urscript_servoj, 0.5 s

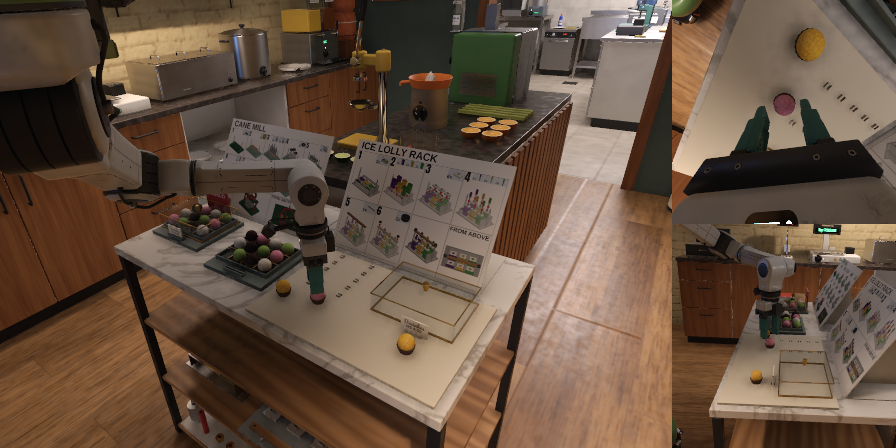R joints -72 60 100 98 -58 -85 -1, 728 98 885, 0 0 -100, 49 87 0, 45. Torso joints 546. Base. Camera 279 -555 1450, 55 69 -47, 77 -64 -4
servoj([-1.2583, 1.0448, 1.7515, 1.7173, -1.0200, -1.4889, -0.0223])
rq_move(133)
set_torso([0.546])
set_base([0.000, 0.000, 0.0000])

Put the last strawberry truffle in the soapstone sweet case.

servoj([-1.2575, 1.0067, 1.7791, 1.6625, -0.9844, -1.4452, 0.0032])
rq_move(141)
set_base([0.000, 0.000, 0.0001])
